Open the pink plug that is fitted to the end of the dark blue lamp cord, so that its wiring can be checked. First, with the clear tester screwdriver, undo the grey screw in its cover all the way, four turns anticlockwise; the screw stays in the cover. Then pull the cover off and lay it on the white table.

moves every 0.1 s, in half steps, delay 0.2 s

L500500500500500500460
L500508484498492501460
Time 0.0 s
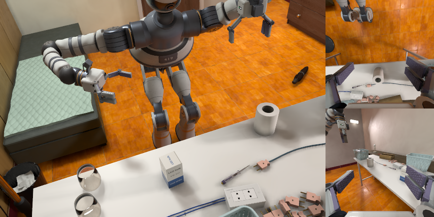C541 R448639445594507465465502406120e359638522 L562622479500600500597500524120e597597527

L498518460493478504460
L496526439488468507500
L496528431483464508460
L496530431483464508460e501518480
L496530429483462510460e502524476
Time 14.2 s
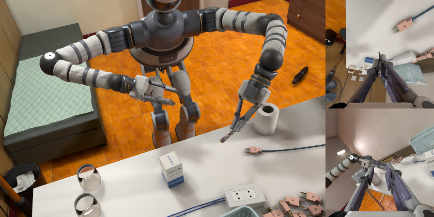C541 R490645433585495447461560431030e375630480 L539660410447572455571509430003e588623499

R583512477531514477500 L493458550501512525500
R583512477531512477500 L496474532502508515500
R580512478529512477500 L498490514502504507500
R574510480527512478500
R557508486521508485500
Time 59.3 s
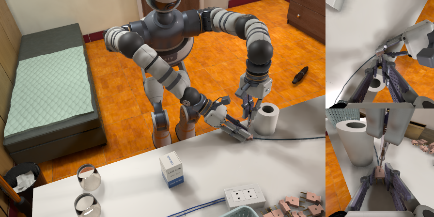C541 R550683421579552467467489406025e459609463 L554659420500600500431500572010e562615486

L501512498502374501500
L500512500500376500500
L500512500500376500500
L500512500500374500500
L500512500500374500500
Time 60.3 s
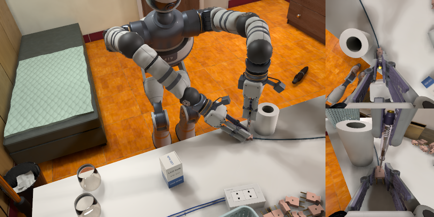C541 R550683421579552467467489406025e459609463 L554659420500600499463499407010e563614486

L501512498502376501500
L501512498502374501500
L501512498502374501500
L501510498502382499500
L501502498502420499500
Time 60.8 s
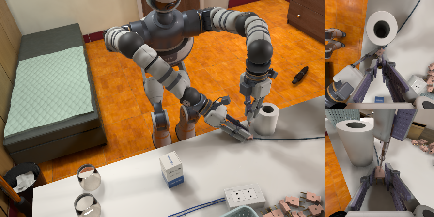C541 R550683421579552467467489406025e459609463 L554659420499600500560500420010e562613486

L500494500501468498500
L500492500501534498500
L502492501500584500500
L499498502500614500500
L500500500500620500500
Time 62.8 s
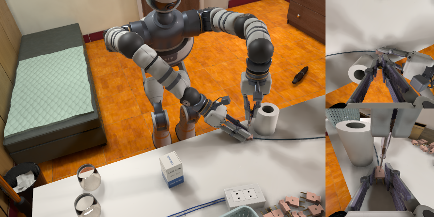C541 R550683421579552467467490406025e459609463 L554658420500600500403500526010e561614485

hold
hold
L500510500
L500520500500492500500
L501518498502454501500
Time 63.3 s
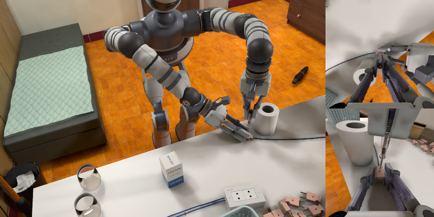C541 R550683421579552467467489406025e459609463 L554658420500600500409500541010e562614486

L501512498502412501500
L501512498502384501500
L500512500500376500500
L500512500500372500500
L500512500500372500500
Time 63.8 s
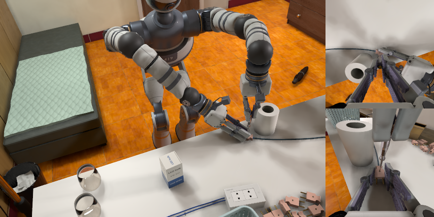C541 R550683421579552467467489406025e459609463 L554659420500600500400500496010e562615485

L500512500500374500500
L500512500500374500500
L501512498502372501500
L502512499501370502500
L500512500500372500500
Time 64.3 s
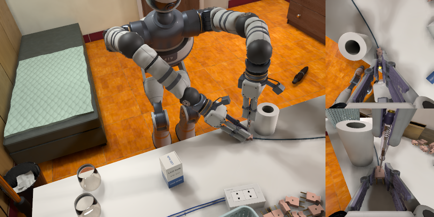C541 R550683421579552467467489406025e459609463 L554659420500600499452500412010e563614486

L500512500500374500500
L501512498502372501500
L501512498502376501500
L501512498502406501500
L498512499501440498500
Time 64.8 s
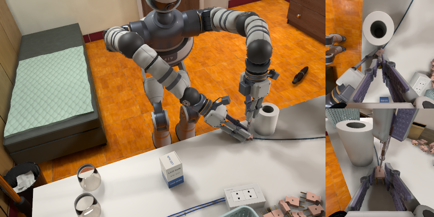C541 R550683421579552467467489406025e459609463 L554659420500600499551500414010e563613486

L500512500500460500500
L501512498502464501500
L501512498502464501500
L498514499502466501500e489480503
L498516501502466501500e473456507
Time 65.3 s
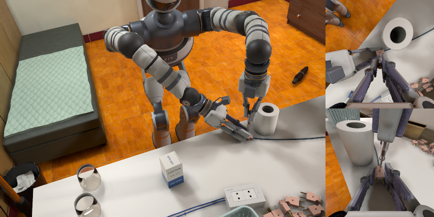C541 R550683421579552467467489406025e459610462 L553659420500600499588500452010e563612486

R502504501502502501500 L502508501502470501500e465456507
L504498499502480501500e473476501
L504492499
L504492499500496500500
L500496500
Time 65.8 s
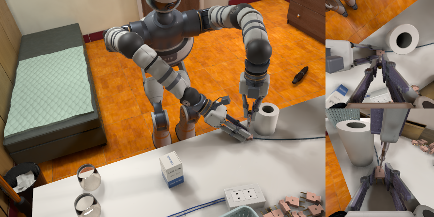C541 R550683421579552467467489406025e459609463 L553659420500600500596500474010e557605487

hold
hold
L499486502500516500500
L499474504500530500500
L500464506500540500500
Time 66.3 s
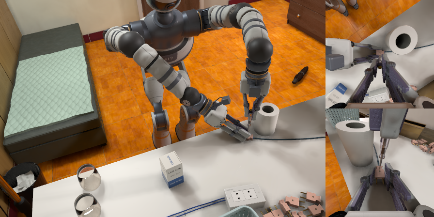C541 R550683421578552466467489406025e459609463 L554658420500600500597500475010e557605488

L499464510500540500500
R501498498500496500500 L497464512501542498500
R501492496502490501500 L498464516501540498500
R502490494502478501500 L498464514502540501500
R499490487501466498500 L497466518502540501500
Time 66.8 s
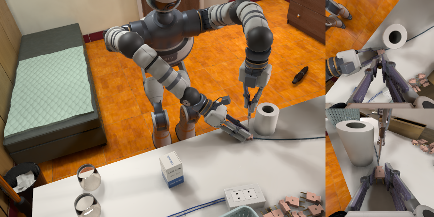C541 R550683421579552468468489406025e459609463 L553650422500600500584500445010e557601489

R492494475499462498500 L495468517502540501500
R483498464499464498500 L493468519500542500500
R484506473499474498500 L492468521500540500500
R492512485499484498500 L492470521500542500500
R499510496 L490470520500540500500
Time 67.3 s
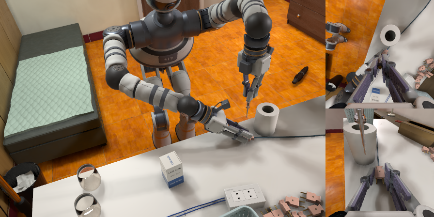C541 R549682417584553489493490401025e443635454 L552641426500600500561500421010e558597492

R500504500501500498515 L491472516502538501500
L495480509502526501500
R500500500500500500500 L499492504
L499502502500502500500
L499502502
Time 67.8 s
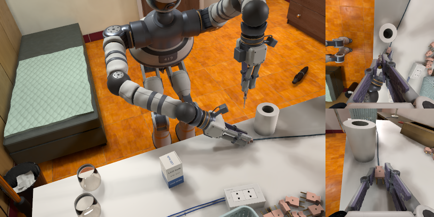C541 R549683416585552492497490401025e442642454 L550635430500600500536500407010e559593495

hold
hold
hold
hold
hold
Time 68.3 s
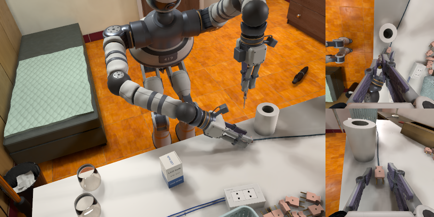C541 R549683416585552492498489401040e443642454 L550635430500600500536500407010e560593495

R487482501 L497500497500514500500
R474464503500502500490 L495502495500528500500
R461452506495506497500 L491502494500536500500
R458458511490512491500e439436494 L491502494500536500500
R454462517483516487500 L491500495498538499500
R453466527482520483500 L489502493498540499500
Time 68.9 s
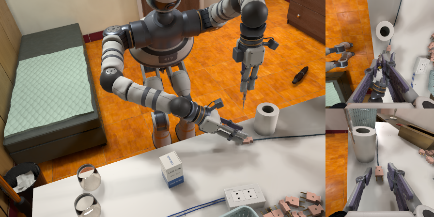C541 R544677417585551489495487401040e437637453 L549636429500600500520500402010e559594494

R450466530480520480500e504346532 L489502493496540501500
R445468527480524480500e522362541 L486504490495538503500
R443468518478526482500e517408536 L484504490491534504500
R448468515477526484500e512444526 L481504485490530506500
R457462513476526483500 L481502485485526508500
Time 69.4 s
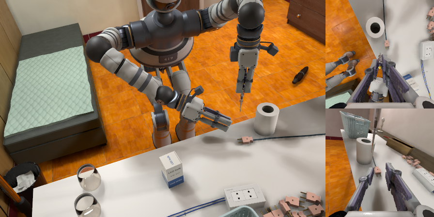C541 R532668423588533467475474407030e432608458 L547636427499600498488498401010e558595494

R464458509476526483500 L478504482485524510500
R472452503476526481500 L472504482480524511500
R477446500476526481500 L468506479478524513500e537508510
R483444495474526481500e503510495 L467506477477524515500
R486444496474524481500e495520488 L469506477477526517500
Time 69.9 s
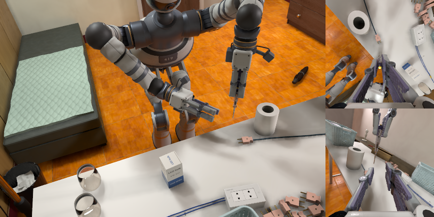C541 R522658425582512444451464421030e433598462 L541637423490599486467484407010e562594495

R491464495483516485500e493522488 L468504479477524515500
Re498512493 L472504482478522513500
R502496499 L481502487485516510500
L490502491492510508500
hold
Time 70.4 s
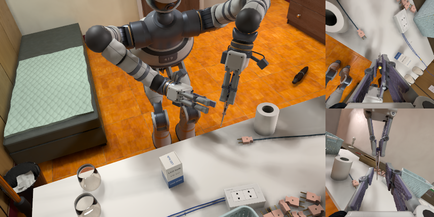C541 R519649424574495433437460433030e433600461 L534638419476593472453464420010e569597497

hold
hold
R515498490499502502496e502512494
R529498477e503520490
R537498469e509520490
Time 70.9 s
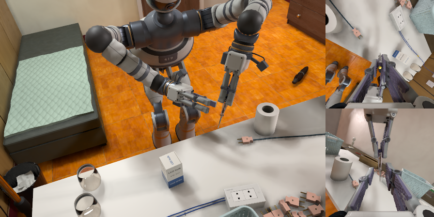C541 R519649424574495433437460433030e433600461 L533639418472592471452461422010e571598497

R536498468
R530498473499500502500
R522498479
R511500489
hold
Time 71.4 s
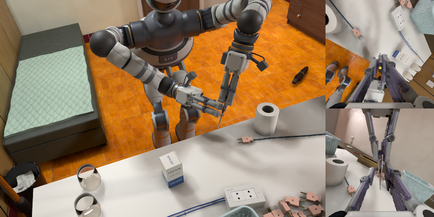C541 R527648417574495432437459434026e436604460 L533639418473592471452461422010e571598497

R500500500
R500500500502500501474
hold
hold
hold
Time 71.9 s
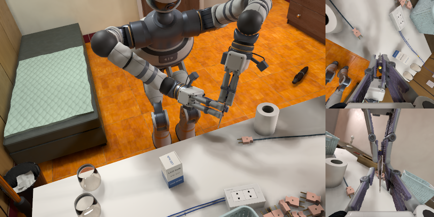C541 R528648417574496432437459434026e437604460 L533639418472592471452461422010e571598497

hold
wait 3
L498500499500500500514
hold
hold
hold
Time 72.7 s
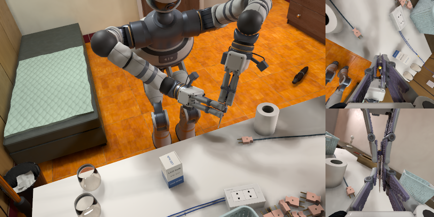C541 R528648416573496432437459434012e437604460 L533639418473592471452461422010e571598497

hold
hold
L503488505500496500500
L510468511501492502500
L514452516505488505494
L517454515506486508500e506496508
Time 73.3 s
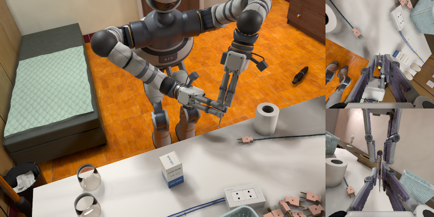C541 R528648417574496432437459434012e437604460 L533638418473592471452461421024e571598497

L517466513510482511500e509502506
L520482512512478518500e515508504
L522490512514474525500
L522498510516472527500
R500500500498500499500 L521500508516472527500
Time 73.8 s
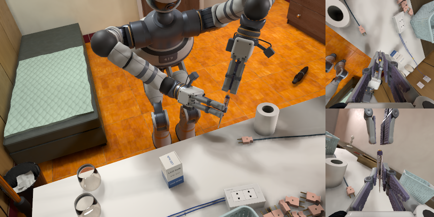C541 R528648417574496432437459434012e437604460 L537629421469591472466462414018e573596499

R498500501 L517502507514476525500e526522505
R497502503509498488500 L517504507513478522500e528526505
R498502501531496469500 L512506508513478522500
R499502502549496455500 L511510505513476522500
R498498499555496449500 L509512505514474525500
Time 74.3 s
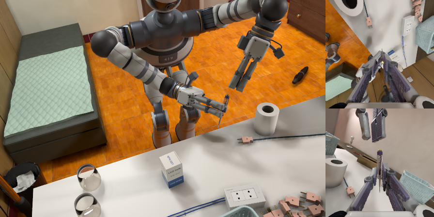C541 R528648417574495432436461433012e436604459 L541629423456586475493469405018e579601501

R500498500558496447500 L509514505514474525500
R500500500556496447500 L507516504516472525500
R500500500558496447500 L503518503516472527500
R500500500558496447500 L501522504516470527500
R500498500557496449500 L503524503516470527500
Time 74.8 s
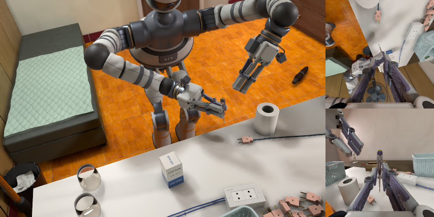C541 R528648417574495433435520427012e428614456 L544632424446580474519481404018e585605504

R500500500558496447500 L501526502516470527500
R500500500555496449500 L499524502516472525500
R500500500556496447500 L499524502516472525500
R500500500544498458500 L499524502514472525500
R500500500525498478500 L498526501514472525500
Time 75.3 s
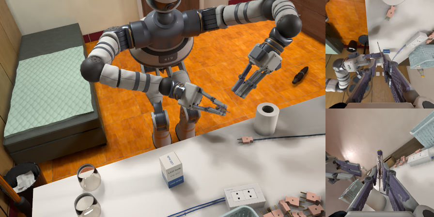C541 R528648417574495433458575449012e422626454 L544638425436570469544500410018e592610509

L496526501513476522500
L492526498511480520500
R500500500500500500500 L488524492509486513500
L484520490504492507500
L478520488
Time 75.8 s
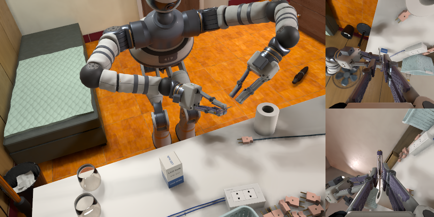C541 R527648417574495433474590465012e421631454 L543644425431562462560520423018e597615513

L478520488
L480516490
L488510492
hold
hold
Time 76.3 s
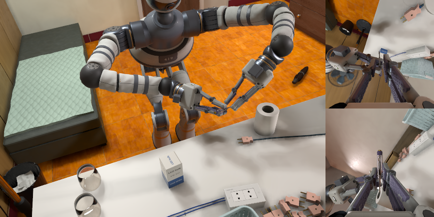C541 R527648417574495433474590465012e421631454 L538648423430560461562523425018e596616510

hold
L500500500500500500481
hold
hold
hold
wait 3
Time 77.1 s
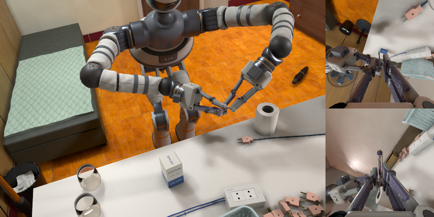C541 R527648417574495433474590465012e421631454 L538649422430560461562523425009e596616510

hold
hold
hold
R499500502500500500518
hold
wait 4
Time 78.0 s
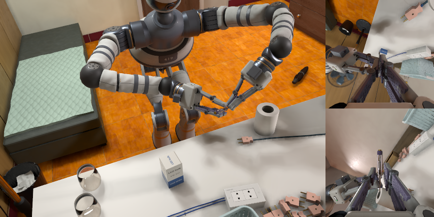C541 R527648417574495433474590465029e421631454 L538649422430560461562523425003e596616510

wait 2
R478502519
R457506538
R447514544
R456524532 L501502496499500498500
R471532517500498500500 L504520478495502486500
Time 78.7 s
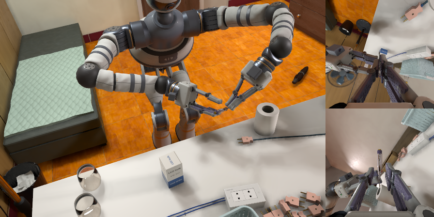C541 R522649421574495433474590465030e417631454 L538649422430560461562523425003e596616510

R482538505503496503470 L506536456493504473500
R496540499511490507500 L505550441491504464500
R507536496518484511500 L506550438488504461500
R518532495523478514500 L508552438488504461500
R522530494526474517500 L508550438488504461500
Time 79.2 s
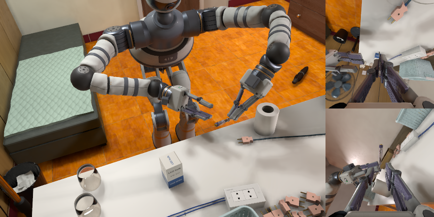C541 R517657424577500436473591468027e410634456 L539656414440569460563510423003e591616504

R527528493528472520500e510448501 L509552436488504461500
R527526493528472520500e520434501 L507550436486504461500
R527524493528474520500e533432501 L509550436486504461500
R523524492528474520500e533448501 L508548438486506461500
R524526494530474520500e535464499 L508550440487504463500
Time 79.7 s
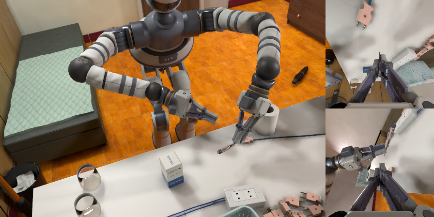C541 R523664423587523456466592480000e411625456 L540668399461580455558483420003e578617493

R524526494530474520500 L506548446488504468500
R526526495528472520500 L506548462492502477500
R526526495528472520500 L504546478495502486500
R526526495528472520500 L503538490498500493500
R524522496526476519500e546554490 L501528496
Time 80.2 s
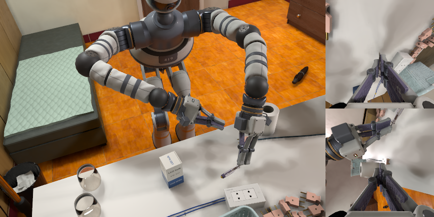C541 R529670421588544483454589493000e420619455 L542680388479584450549464420003e563624484

R513516497517484513500 L500516500
hold
hold
hold
hold
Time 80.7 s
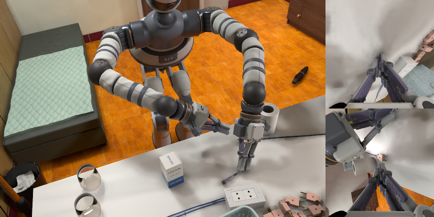C541 R533674420584555503445584499000e429628453 L542685387481584449548463421003e561627483

L500498500500500500510
L500498500500500500508
hold
hold
hold
hold
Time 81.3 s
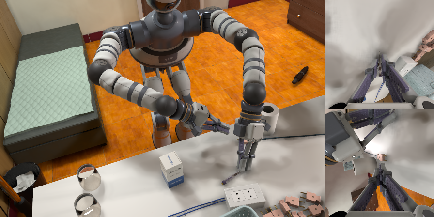C541 R533674420584555502445584498000e429628453 L542684387481584449548462421015e561627483

hold
L500500500
hold
hold
L498476506500500500503
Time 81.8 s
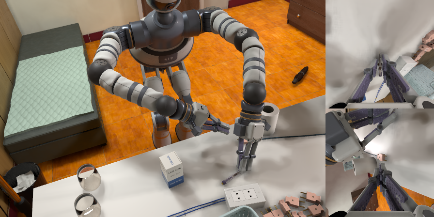C541 R533674420584555502445584498000e429628453 L542684387481584449548463420014e562627483

L499456512502502499528
L504450524507506496500
R502500501 L510470534515512492500
R506504500 L515488543520518487500
R510508501 L518498548525522486500
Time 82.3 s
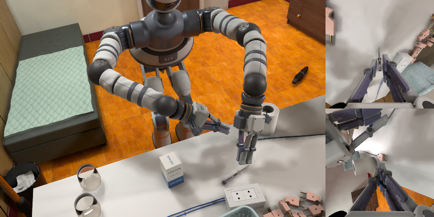C541 R533674420584555502445584498000e429628453 L543677390481586452545464418017e563622484

R512510501e509518498 L519500553527522484500
R512510501 L519502553527522484500
R512510501 L519504553527522483500
R512512501 L521504551527522483500
R512510501e511518499 L519504551527522483500
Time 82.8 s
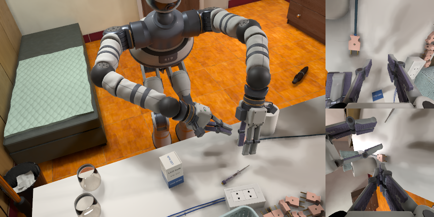C541 R535676420584555503445584499000e430630453 L547676402486595472527476407042e563619485

R512510501 L519504551527522483500
R512510501 L516508548525522484500
R512508501 L512510540523518485500
R508506502 L505508526517512490500
R504504501 L503506513510508494500
